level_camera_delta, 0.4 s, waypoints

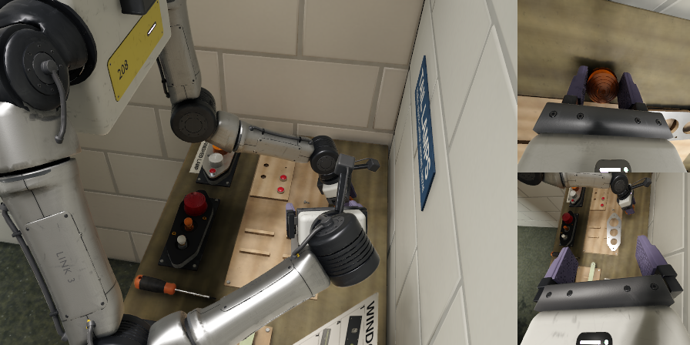R 96 632 546, -5 56 83, 100 1 5, 94. L 220 982 890, 43 90 -9, -20 0 -98, 48. Camera 1010, -1 70 72, 100 1 0

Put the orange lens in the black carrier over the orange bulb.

R500500500 L500497500500501500488
